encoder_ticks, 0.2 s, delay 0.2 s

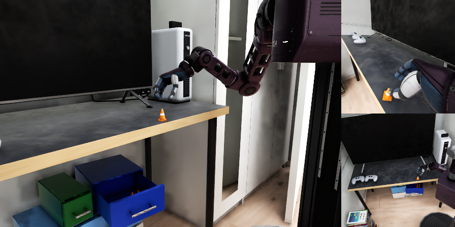R joints -4 40 -2 136 30 -70 60, 429 -188 813, 24 46 -85, 94 -32 10, 30, tips 13 18 104, 17 61 105, 3 61 105, -10 61 102, -23 63 92. Torso joints 569. Camera 431 667 933, -3 -98 -21, -100 3 0
2003,2506,2022,3593,2389,1253,2730,30,13,18,104,17,61,105,3,61,105,-10,61,102,-23,63,92,569

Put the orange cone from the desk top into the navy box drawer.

1972,2575,2097,3531,2543,1291,2694,30,13,18,104,17,61,105,3,60,105,-10,61,103,-23,63,92,569
